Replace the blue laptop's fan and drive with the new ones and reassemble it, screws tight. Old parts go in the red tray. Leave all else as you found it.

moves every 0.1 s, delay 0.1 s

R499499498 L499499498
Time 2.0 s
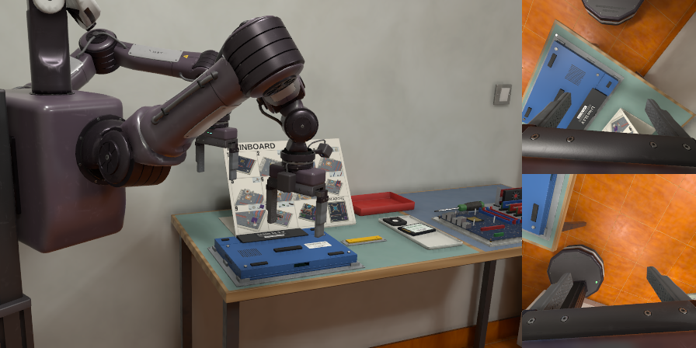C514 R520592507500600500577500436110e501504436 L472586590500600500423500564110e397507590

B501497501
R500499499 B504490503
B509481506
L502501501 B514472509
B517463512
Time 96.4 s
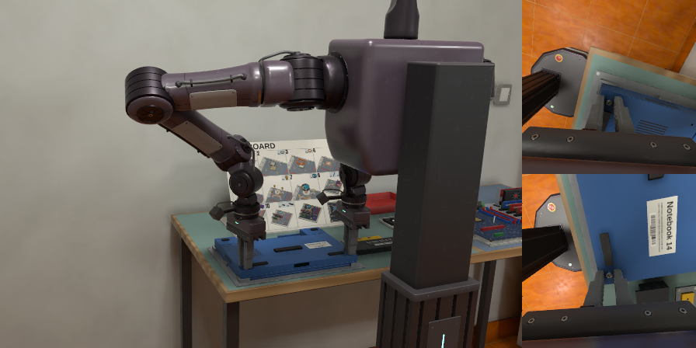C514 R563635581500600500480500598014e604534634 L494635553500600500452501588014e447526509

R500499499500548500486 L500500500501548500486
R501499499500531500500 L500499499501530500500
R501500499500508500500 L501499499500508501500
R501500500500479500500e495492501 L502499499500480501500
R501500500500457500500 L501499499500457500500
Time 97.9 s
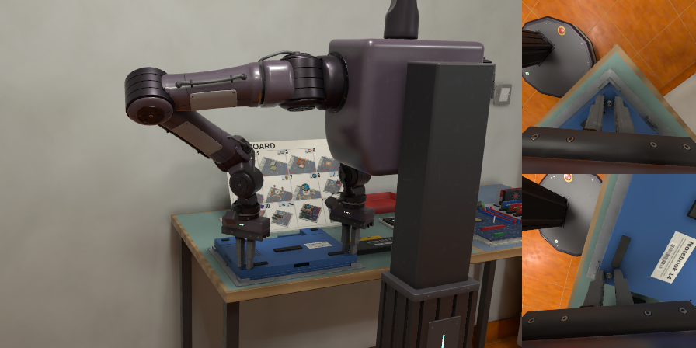C514 R563635582500600500431500572015e601530634 L494635553500600500412500548014e447526509

R502500498500551500500 L501499500500550500500
R501500499500552500500 L501499500500552500500
R501500499500552500500e508514499 L501499500500552500500e500496505
R501500499500548500486 L501500500500549500486
R500499499500530500500 L501500500500531500500
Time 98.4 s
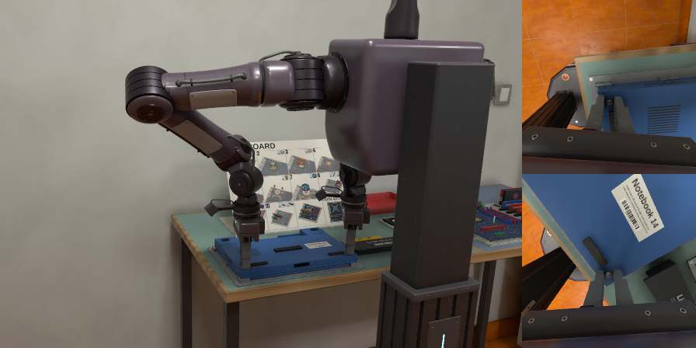C514 R563635581500600500519500598015e606537634 L494635553500600500489500599014e447526509

R501499499500511500500 L501499499500511500500
hold
R501500499500500500500
hold
hold
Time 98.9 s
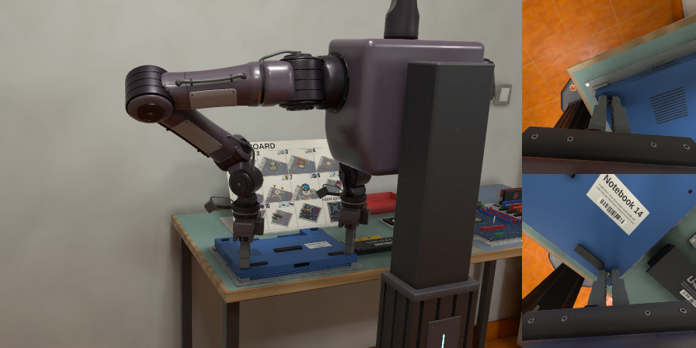C514 R563635581500600500537500593007e608539633 L494635553500600500508500600007e447525510

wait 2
R501500500500478500500 L501500499500478500500
R501500500500455500500e491486502 L501500499500455500500
R501500500500448500500 L501500499500448501500
R501500500500447500500 L501500499500447500500
R501500500500447500500e489484500 L502500499500447500500
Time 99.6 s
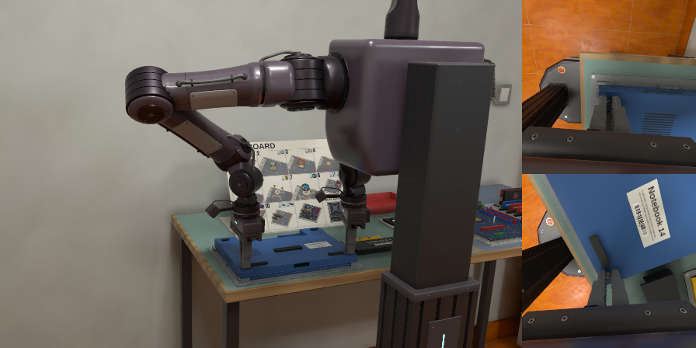C514 R563635581500600500484500599007e605535634 L494635553500600500455500589007e447526509

R501500500500451500510 L502500499500451500510
R501500499500470500507 L502500499500471500507
L501500499500491500500
hold
R501500499500505500500 L501499499500504500500
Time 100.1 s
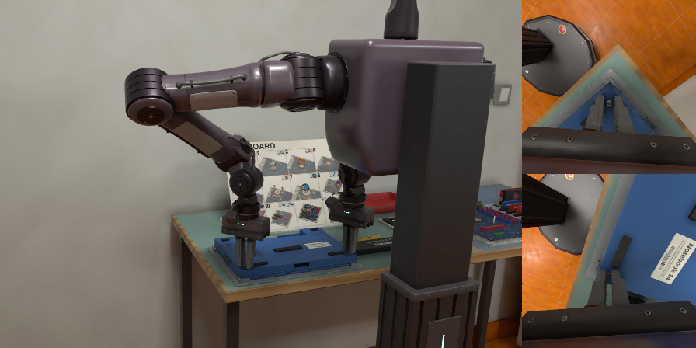C514 R563635582500600500425500566008e601529633 L494635553500600500409500542017e448526508

R501500500500523501500 L501499499500523500500
R501499500500542501500e510511501 L501499500500542500500e500497505
R502499499500550500500 L501499501500550501500
R501500499500552500500 L501499501500552501500
R501500498500552500500e508514499 L501500499500552500500
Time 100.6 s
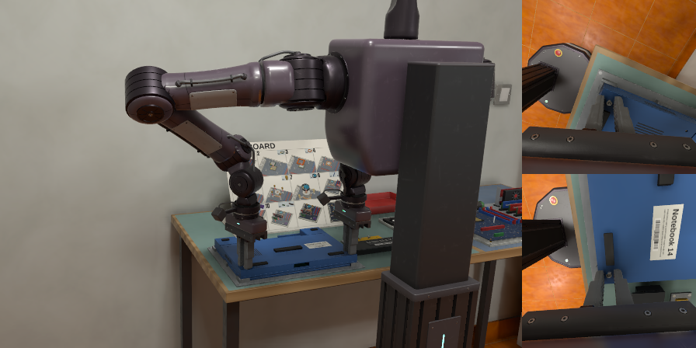C514 R563635581500600500470500595014e604534634 L494635553500600500443500582014e447526509

R501499499500548500486 L501500500500548500486
R501499499500531500500 L500499500500531500500
R502500499500508500500 L501499500500508500500
R501500499500480500500 L501499499500479500500
R501500500500457500500e491487501 L501500499500457500500
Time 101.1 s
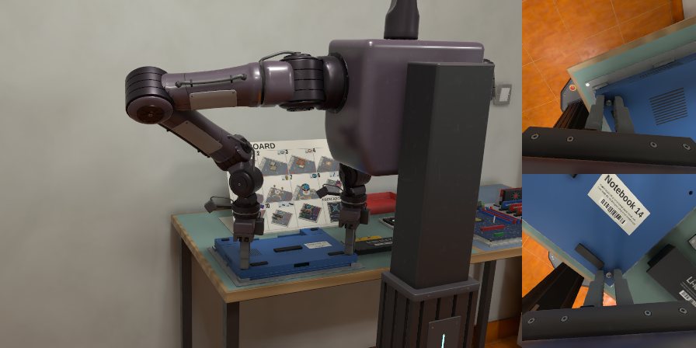C514 R563635581500600500535500594014e608539633 L494635554500600500506500600014e447526510

R500500500500448500500 L501500499500449500500
R500500500500447500500 L501500499500447500500
R500500500500447501500e489483500 L501500499500447500500e500499502
R500500499500451501510 L502500498500451500510
R500500499500471500507 L502500499500471500507
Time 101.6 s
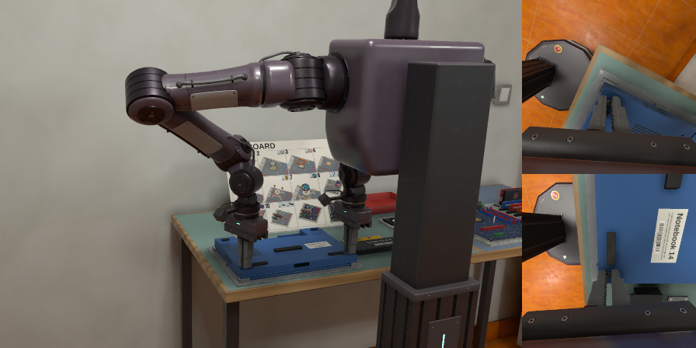C514 R563635582500600500445500584007e603531634 L494635553500600500423500564007e447526509

hold
hold
R502499500500504501500 L501500499500504500500
R502499500500522501500 L501499499500522500500
R502500499500542500500 L501499500500542500500
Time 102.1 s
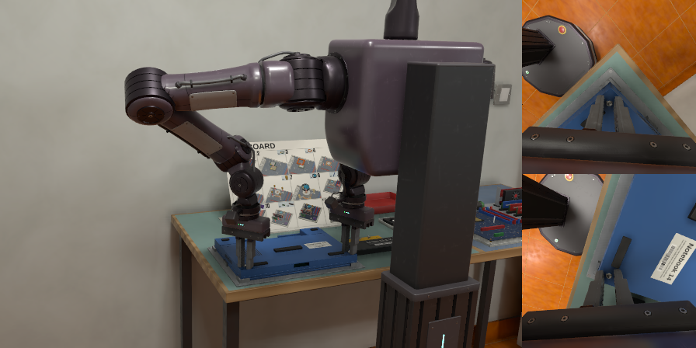C514 R563635582500600500427500569014e601529634 L494635553500600500410500544014e447526509

R502500498500551500500e508514499 L501499500500551501500
R501499499501552500500 L500499500500552501500
R501499499500552500500 L500499500500552500500
R501500499500549500486 L501499500500548500486
R501500499500530500500e504507499 L501500500500530500500
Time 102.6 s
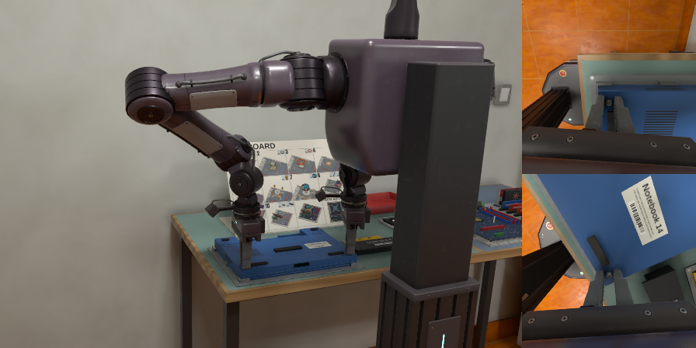C514 R563635581500600500510500599014e607538634 L494635553500600500480500598014e447526509

R501500499500507500500 L501500500500508500500
R501500500500480500500 L501499499500480500500e500498503
R501500500500457500500 L501499499500457500500
R501500500500448500500e490484502 L501499499500448500500
R501500500500447500500 L502499499500447500500
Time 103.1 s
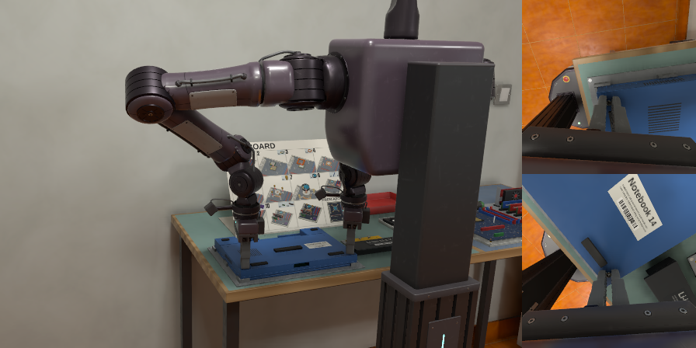C514 R563635581500600500504500600007e606537634 L494635553500600500474500597007e447526510

R501500500500447500500 L502499499500447500500
R500500499500451500510e489485500 L502499499500451500510
R501500499500470500507 L502499499500470500507
hold
hold
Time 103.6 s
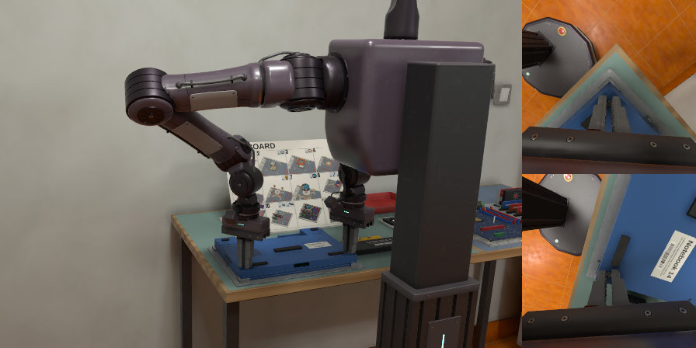C514 R563635582501600500426500567007e601529634 L494635553500600500409500542007e448527508

R501500500500505501500 L501499499500505500500
R501499500500523501500 L501499500500523500500
R501499499500542500500 L501499500500542500500e500498505
R501500499500550500500 L500500500500550500500
R501500499501552500500e508515499 L500500500501552500500
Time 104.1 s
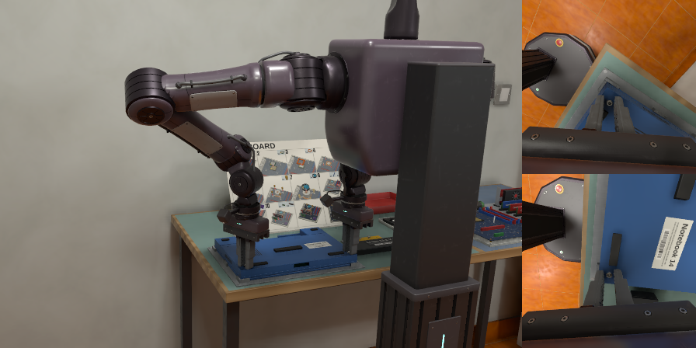C514 R563635581500600500452500588014e603532634 L494635553501600499428501570014e447526509

R501500498500552500500 L501499500501552500500
R501500499500548500486e508512499 L501499500500548501486
R502500499500530500500 L501499499500530501500
R501499499500507500500 L501499500500507500500
R501499500500480500500 L501500499500480500500
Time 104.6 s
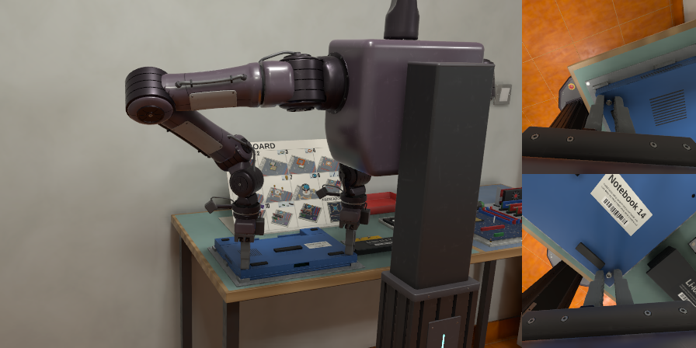C514 R563635581500600500535500594009e608539633 L494635553500600500506500600012e447526509

R501499500500458500500 L501500499500458500500e500499502
R501499500500448500500 L501500499500448500500
R501499500500447500500e489483501 L501500499500447500500
R500499500500447500500 L501500499500447500500
R500499500500451500510 L502500499500451500510
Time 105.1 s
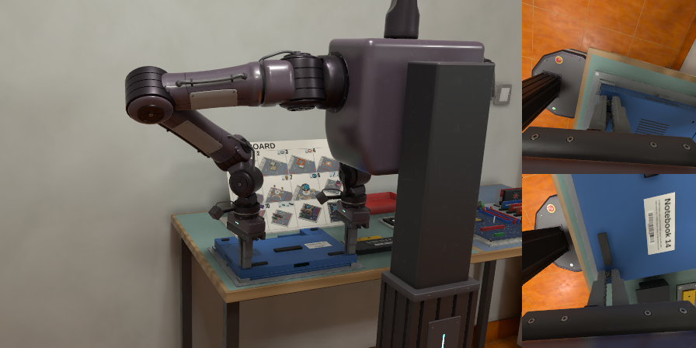C514 R563635582500600500464500593007e604533634 L494635553500600500438500578007e447526509

R501500499500470501507e494489500 L502500499500470500507
hold
hold
R501500499500505500500 L501500499500504500500
R501499500500523500500 L500499499500523500500
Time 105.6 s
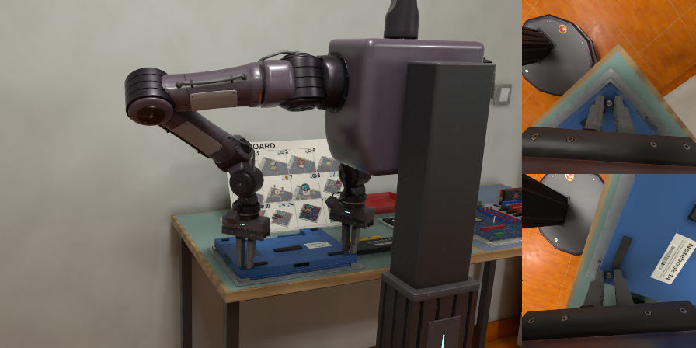C514 R563635581500600500425500567014e601529634 L494635553500600500409500542014e448526508

R501499499500542500500 L500499500500542500500
R502500499500550500500 L501499500500550501500e499498506
R502500499500552500500 L501499500500552501500
R501500499500552500500e508513499 L501499501500553500500
R501500499501548500486 L501500500500548500486
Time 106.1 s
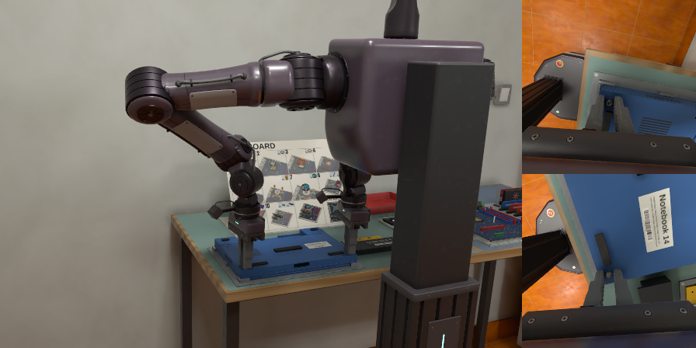C514 R563635581500600500490500600014e606536634 L494635553500600500461500592014e447526510

R500499499501530500500 L501499499500530500500
R500499499500511500500 L501499499500511500500
hold
R502500499
hold
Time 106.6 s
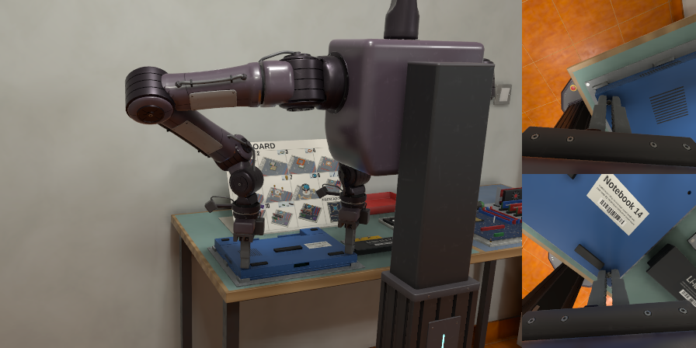C514 R563635581500600500537500593008e607540633 L494635553500600499508501600007e447526510

hold
R502500499500500500500
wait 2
R502500500500478500500 L501500499500478500500
R502500500500455500500e492486502 L501500499500455500500e500499500
R502500500500447500500 L501500499500448500500
R502500500500447500500 L501500499500447500500
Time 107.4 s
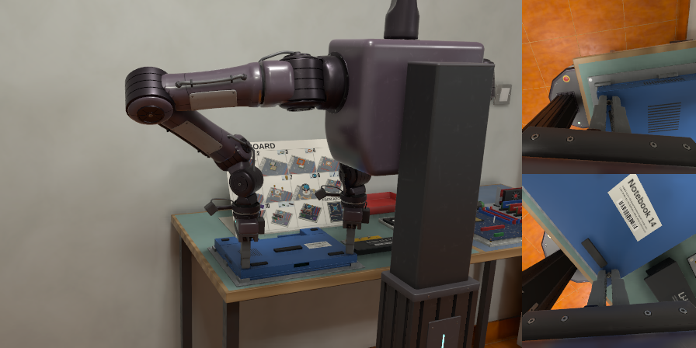C514 R563635581500600500494500600008e605535634 L494635553500600500464500593007e447526509

R502500500500447500500e488484499 L501500499500447501500
R501500500500451500510 L501500499500451501510
R502500500500470500507 L501500499500470500507
hold
hold
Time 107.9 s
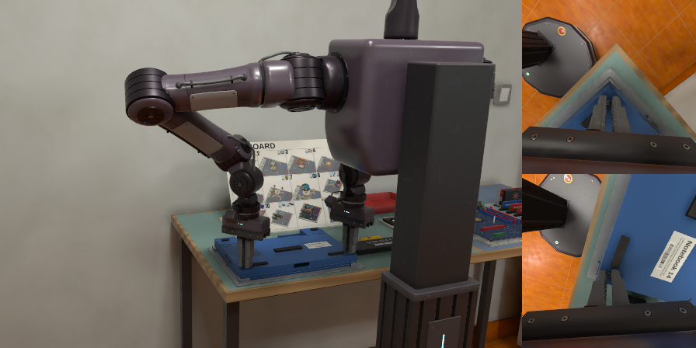C514 R563635581499600499426500568008e602529634 L494635553500600500410500543014e448526508

R502500500501504499500 L502499499500505500500
R501500499501523500500 L502499499500523500500
R500500499500542500500e508512500 L501499500500542500500e499498505
R501500499500550500500 L501499500500550500500
R501499499500552500500 L500499501501552500500
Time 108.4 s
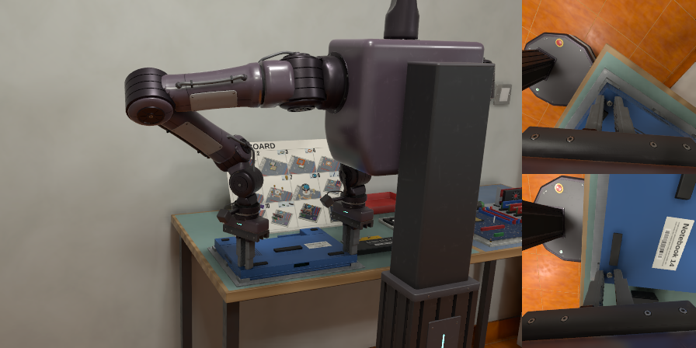C514 R563635581500600500452500588015e603532634 L494635553501600499428501570014e447526509

R501499498500552500500e509514499 L500500500501552500500
R501500499501549500486 L501500499500548501486
R501500499501531500500 L501499500500530501500
R501500499500507501500 L501499500500508500500
R501500500500479501500 L501499499500480500500
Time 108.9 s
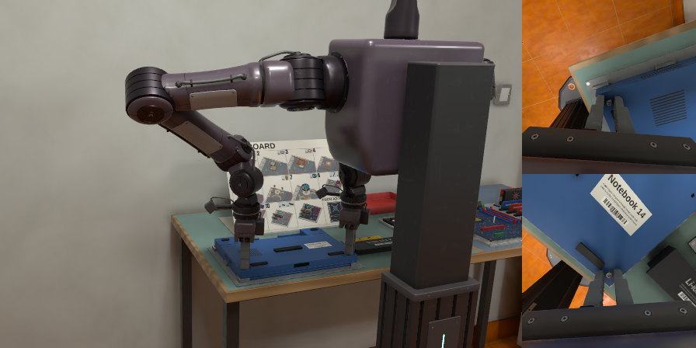C514 R563635581500600500535500594015e607540633 L494635553500600500506500600014e447526509

R501500500500458500500e492486502 L501499499500457500500e500499501
R501500500500449500500 L501500499500448500500
R501500500500447500500 L502500499500447500500
R501500500500447500500e488483500 L502500499500447500500
R501500500500451500510 L502500499500451500510
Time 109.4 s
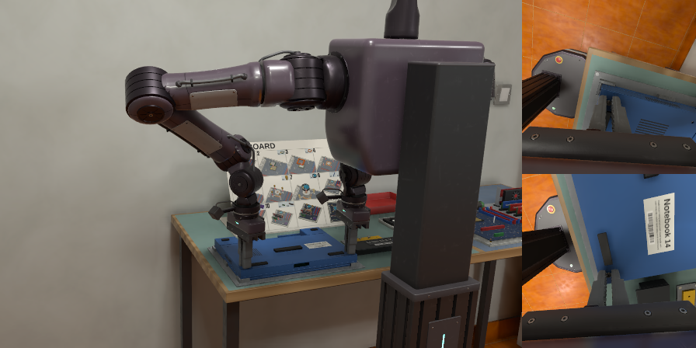C514 R563635581500600500464500593007e604534634 L494635553500600500438500578007e447526509

R501500500500470500507 L502500499500471500507
R501500499
hold
R501500500500504500500 L501499500500504500500
R501499500500523500500 L501499500500522500500
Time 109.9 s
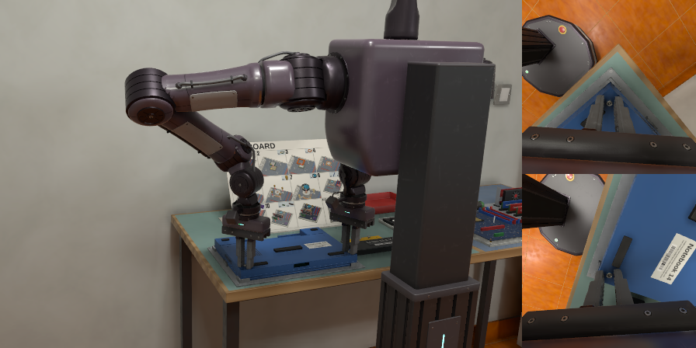C514 R563635581500600500425500567014e601529634 L494635553500600500409500542014e448527508

R502499499501543500500 L501499500500542500500e498497503
R502500498500550500500 L501499500500550500500
R501500499500551500500e509514499 L500499500500552500500
R501500499500552500500 L500500499500552500500
R501500499500549500486 L501500500501548500486
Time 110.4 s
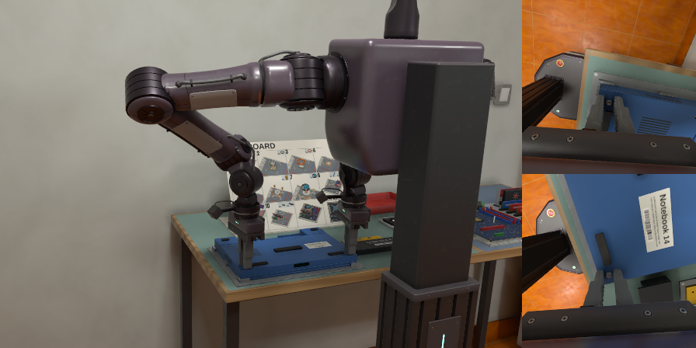C514 R563635581500600500490500599014e606536634 L494635553500600499461501592014e447526509

R501500499500530500500 L501499500501530500500
R501499499501507500500 L501499499500508500500
R501499500501480500500e494491502 L501499499500480501500
R501500500500458500500 L501499499500458501500
R500500500500449500500e491484502 L501499499500449500500e499499503
